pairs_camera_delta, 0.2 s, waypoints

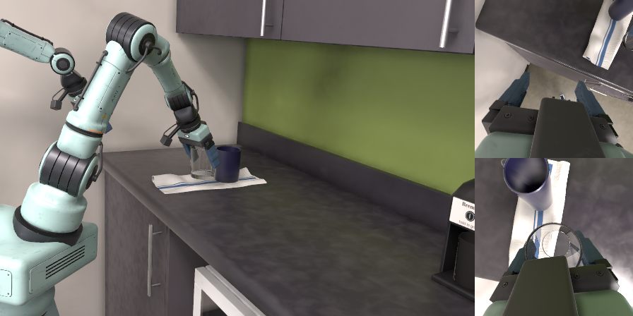R -100 5 1513, 28 77 57, 75 20 -63, 82. L -428 -102 1548, 31 78 54, 68 22 -70, 94. Camera 1373, 6 -97 -24

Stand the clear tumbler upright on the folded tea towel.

R: position x=-41 y=-5 z=+50 rotation rx=+0.7 ry=-4.4 rz=-0.8 grip=-10 | L: position x=+1 y=+1 z=+0 rotation rx=-0.1 ry=+0.4 rz=-0.1
